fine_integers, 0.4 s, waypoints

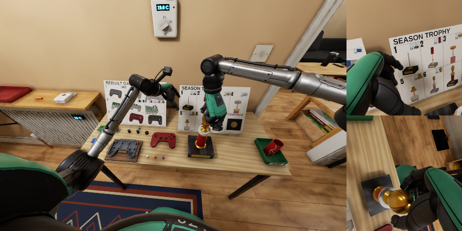R 478 -46 269, 23 27 -93, -61 -71 -36, 53, tips 15 13 125, 23 81 125, 6 81 125, -10 41 66, -22 39 59. L 548 105 279, 7 -58 -81, -99 -13 0, 59, tips 15 4 124, 15 -96 125, 6 -44 74, -10 -40 66, -21 -39 59. Base. Camera 98 19 627, 70 17 -70, 23 -97 -1
47786,-4573,26908,-26186,9751,-1722,5332,1467,1256,12455,2348,8089,12514,629,8086,12514,-966,4072,6636,-2171,3933,5938,54768,10485,27930,19901,-17517,6444,5856,1519,352,12421,1461,-9644,12522,611,-4365,7397,-1005,-4044,6602,-2122,-3934,5928,0,0,0

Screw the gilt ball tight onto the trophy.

47829,-4566,26947,-25944,10460,-1867,4049,1467,2106,12455,2349,7239,12514,629,7286,12514,-966,4071,6644,-2156,3934,5947,54795,10495,27985,19899,-17520,6452,5840,1525,350,12424,1466,-9659,12520,612,-4333,7337,-1009,-4049,6612,-2172,-3937,5843,6,8,0
